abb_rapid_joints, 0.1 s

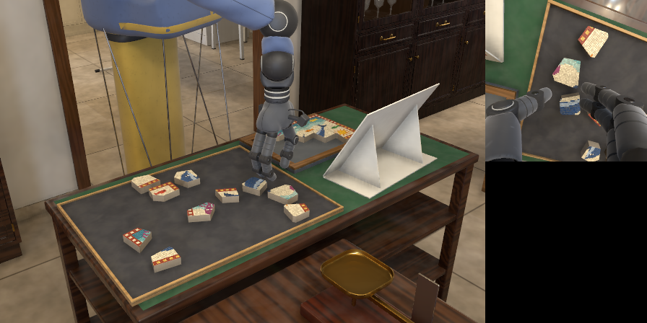R joints 101 52 -125 84 -65 9 -143, 812 -529 88, 0 0 -100, -9 -100 0, 50, tips 0 -37 177, 15 36 178, -15 35 178. Torso joints 769. Camera 1422 -1535 710, -51 73 -46, 82 57 -2
MoveAbsJ [101.2,51.8,-125.1,83.9,-64.7,9.1,-142.7], vmax, fine, tool0;
g_MoveTo 49.7;
Set_thumb [0.0,-36.8,176.9];
Set_index [15.2,35.6,178.3];
Set_middle [-15.2,35.2,178.3];
Set_torso [768.5];

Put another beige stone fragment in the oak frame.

MoveAbsJ [101.0,51.6,-125.1,83.5,-64.6,9.2,-142.8], vmax, fine, tool0;
g_MoveTo 48.9;
Set_thumb [0.0,-35.4,176.4];
Set_index [15.2,34.7,177.8];
Set_middle [-15.2,34.2,177.8];
